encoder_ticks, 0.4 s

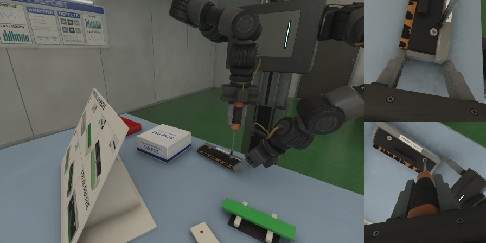R joints 98 -5 -109 95 -70 7 154, 453 24 166, 0 0 -100, -59 81 0, 29. L joints 71 29 -110 91 -32 8 48, 469 71 18, -10 -61 -79, -98 17 0, 58. Torso joints 799. Base. Camera 1035 232 392, -75 -56 -36, -60 80 0
3166,1992,806,3129,1257,2125,3796,29,2858,2379,799,3087,1680,2138,2598,58,799,0,0,2048

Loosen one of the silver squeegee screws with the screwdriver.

3155,1989,798,3113,1262,2117,3784,0,2858,2378,799,3086,1679,2139,2597,48,799,0,0,2048
